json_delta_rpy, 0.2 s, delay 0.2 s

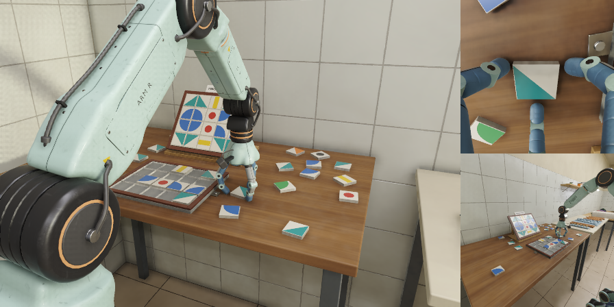R 508 143 14, 2 1 -100, 41 91 1, 66, tips 0 -41 146, 36 20 146, -35 20 146. Base. Camera -171 -405 471, 70 61 -37, 65 -76 -1

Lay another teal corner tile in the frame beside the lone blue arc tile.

{"arm": {"grip": 0.26, "thumb": {"thumb_x": 0.0, "thumb_y": -0.9, "thumb_z": 0.2}, "index": {"index_x": 1.1, "index_y": 0.0, "index_z": 0.2}, "middle": {"middle_x": 1.0, "middle_y": -0.6, "middle_z": 0.0}}}
